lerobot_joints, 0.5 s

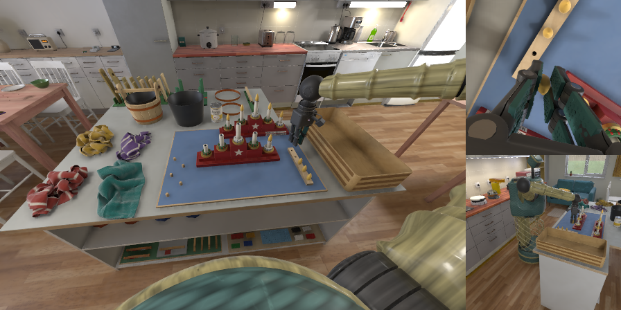R joints 164 64 9 116 -71 -72 25, 592 -502 130, 1 -1 -100, -6 100 -1, 14. Torso joints 558. Base. Head -20 43. Camera 128 -29 592, 69 -25 -68, -34 -94 0
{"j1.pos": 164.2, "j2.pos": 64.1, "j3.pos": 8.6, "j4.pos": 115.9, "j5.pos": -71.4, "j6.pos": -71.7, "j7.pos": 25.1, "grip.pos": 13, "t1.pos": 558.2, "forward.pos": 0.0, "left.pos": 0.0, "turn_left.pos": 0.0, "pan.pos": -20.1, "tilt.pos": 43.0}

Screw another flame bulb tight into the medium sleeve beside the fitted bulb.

{"j1.pos": 156.8, "j2.pos": 62.2, "j3.pos": 21.8, "j4.pos": 115.0, "j5.pos": -68.6, "j6.pos": -76.2, "j7.pos": -27.7, "grip.pos": 9, "t1.pos": 558.7, "forward.pos": -0.1, "left.pos": 0.0, "turn_left.pos": 0.0, "pan.pos": -20.0, "tilt.pos": 43.0}
